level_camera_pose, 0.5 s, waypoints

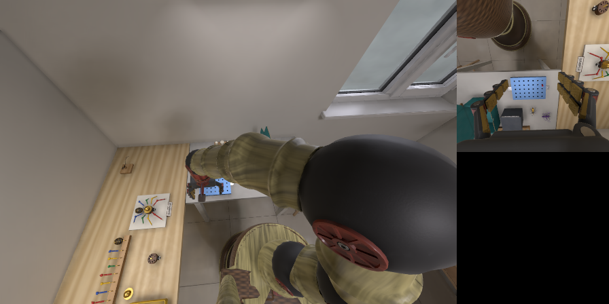R -98 696 252, -1 100 -1, -99 -1 -10, 113. Base. Camera 951, 0 82 57, 100 0 0
R476674313499600499401499490113 B500500500

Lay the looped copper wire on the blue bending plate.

R522677324500600500405500470113
